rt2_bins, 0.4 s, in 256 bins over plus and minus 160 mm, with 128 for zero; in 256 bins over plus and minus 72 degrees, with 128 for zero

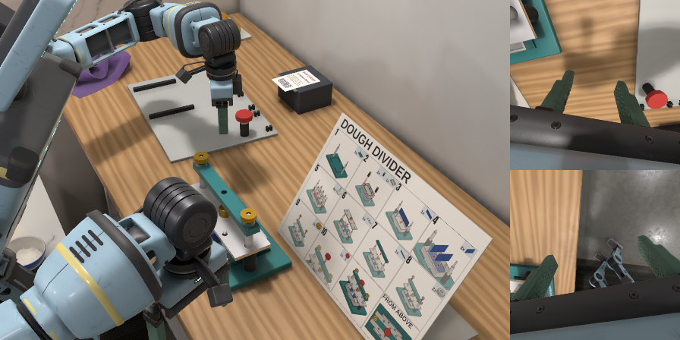R 468 -363 1058, 0 0 -100, -64 -77 0, 110. L 472 282 979, 0 -1 -100, -8 100 -1, 56. Base. Camera 577 -953 1789, -2 79 -61, 100 2 -1

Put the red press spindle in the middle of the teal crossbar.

0 128 128 128 128 128 128 0 145 194 106 128 128 174 125 128 128 128
